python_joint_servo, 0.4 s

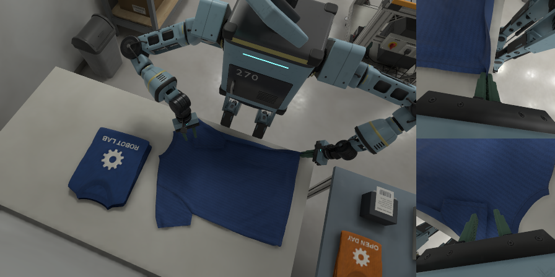R joints 58 65 -81 131 -124 62 30, 318 -214 93, 18 28 -94, 63 -77 -10, 36. L joints 47 91 -96 122 -72 27 -90, 168 335 29, 0 -58 -82, -100 -1 0, 2. Torso joints 515. Base. Camera 774 13 1159, -41 -12 -91, -37 93 4
right.servo_j([1.020, 1.128, -1.408, 2.285, -2.169, 1.079, 0.526])
right.gripper.move(0.036)
left.servo_j([0.813, 1.588, -1.682, 2.121, -1.249, 0.476, -1.575])
left.gripper.move(0.002)
torso.move(0.515)
base.move(0.000, 0.000, 0.000)

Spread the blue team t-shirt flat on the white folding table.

right.servo_j([1.047, 0.933, -1.464, 2.218, -2.224, 1.340, 0.806])
left.servo_j([0.813, 1.587, -1.683, 2.120, -1.248, 0.477, -1.577])
left.gripper.move(0.000)
